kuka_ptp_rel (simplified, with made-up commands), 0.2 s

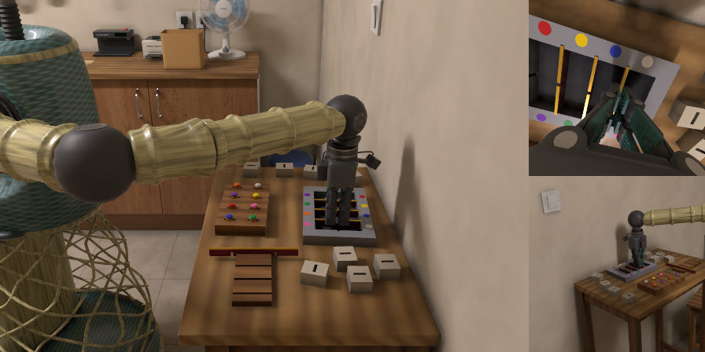R joints 99 21 82 80 99 86 -138, 848 15 33, 0 0 -100, 28 -96 0, 3. Torso joints 505. Camera 1008 -863 571, -31 84 -45, 94 35 0

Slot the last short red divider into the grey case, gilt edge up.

PTP_REL {A1 -0.11, A2 0.02, A3 -0.08, A4 -0.05, A5 -0.07, A6 -0.12, A7 -0.08}
GRIP(0.0)
